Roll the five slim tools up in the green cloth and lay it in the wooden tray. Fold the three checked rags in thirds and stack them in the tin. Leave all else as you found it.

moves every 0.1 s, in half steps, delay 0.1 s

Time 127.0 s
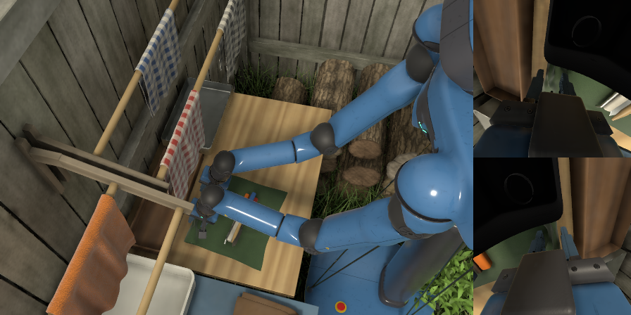C558 R458849436467594509410466526034e556783443 L450849407468594509591534474034e542792368

R498496501 L498496501
R498494501 L498494501
R500488500 L500488500
R500480500 L500480500
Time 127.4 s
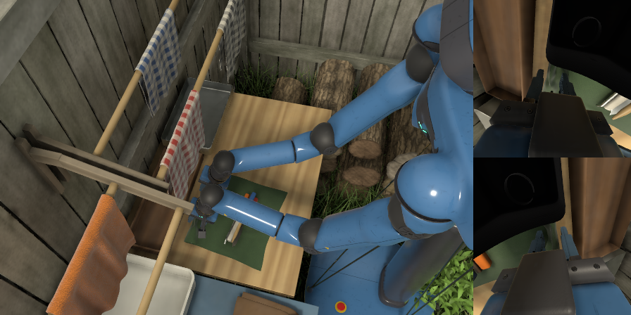C558 R458848436467594510410466526034e556783443 L450848407467594509591534474034e542791368

R498472501 L500474500
R498468501 L498468501
R498472501 L498472501
R500482500 L498480501
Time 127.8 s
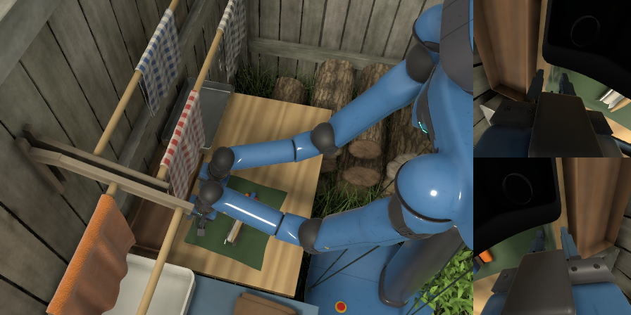C558 R458843436467594509410466526034e556783444 L449843407467594509591534474034e541791368

R500490500 L500490500
hold
hold
R500498500
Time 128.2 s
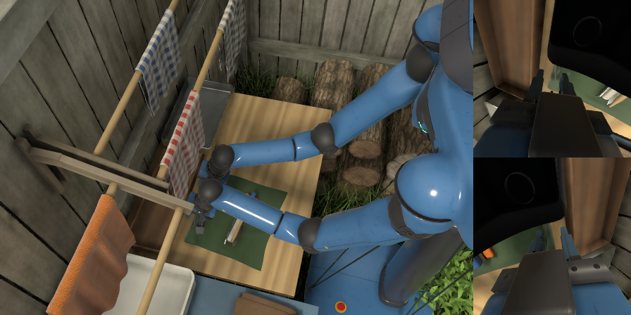C558 R458840436467594509410466526034e556783444 L449840407467594509591534474034e541791369

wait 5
R506498500501500504500 L505498496501500504500
R513496500502500508500 L512498492502500508500
R525496501503500512500 L521496486503500512500
R534494503504500515497 L528494481504500515497
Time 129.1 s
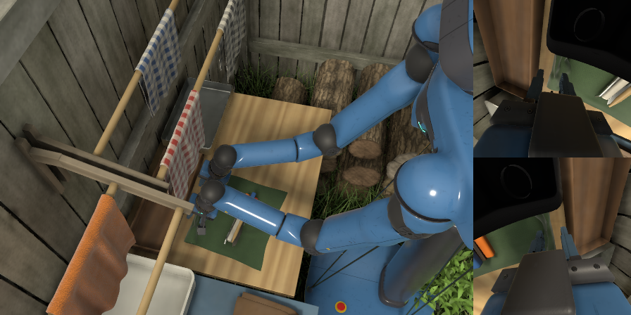C558 R459840436465593510411463526034e559785444 L450840406465593510590536475034e544793367

R542494502506500519500 L533494478506500521500
R544492502507500523500 L536492475507500523500
R546492501507500523500 L538492474507500523500
R546492501507502523500 L538492474507500523500
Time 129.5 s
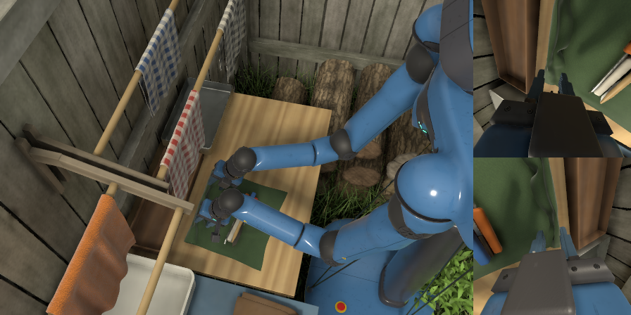C558 R469838437450585514418448524031e578796445 L458838401450585514582552477031e562801359

R542492500506500521500 L534492475506500521500
R536492502508500519500 L529492479506500519500
R526496503506500513500 L521494486504500513500
R517498501502500508500 L514498492502500508500
